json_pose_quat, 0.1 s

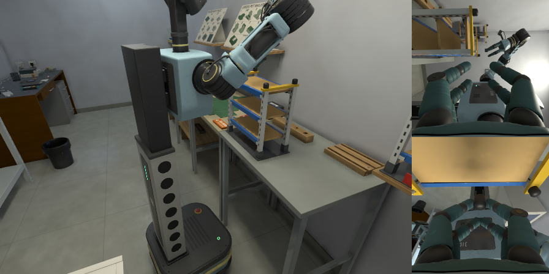R 341 -76 1186, -41 6 -91, -17 -99 1, 15, tips 19 -16 130, 19 15 130, -19 7 127, -19 -7 127. L 330 255 1141, 17 -99 -1, -3 -2 100, 31, tips 19 23 131, 19 -23 131, -19 -23 131, -19 23 130. Base. Camera -319 -810 1350, 44 76 -47, 86 -51 -3
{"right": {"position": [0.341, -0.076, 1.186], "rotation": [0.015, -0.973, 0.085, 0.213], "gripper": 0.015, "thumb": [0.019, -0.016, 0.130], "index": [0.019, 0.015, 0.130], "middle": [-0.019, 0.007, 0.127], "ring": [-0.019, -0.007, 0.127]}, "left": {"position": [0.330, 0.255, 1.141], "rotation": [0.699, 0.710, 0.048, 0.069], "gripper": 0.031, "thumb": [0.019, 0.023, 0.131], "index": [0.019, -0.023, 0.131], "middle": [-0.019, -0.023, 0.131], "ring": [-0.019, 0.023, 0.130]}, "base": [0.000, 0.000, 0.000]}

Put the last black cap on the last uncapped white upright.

{"right": {"position": [0.338, -0.018, 1.176], "rotation": [0.021, -0.973, 0.087, 0.213], "gripper": 0.001, "thumb": [0.019, -0.009, 0.128], "index": [0.019, 0.003, 0.126], "middle": [-0.019, 0.004, 0.127], "ring": [-0.019, -0.004, 0.126]}, "left": {"gripper": 0.030, "index": [0.019, -0.024, 0.131]}}
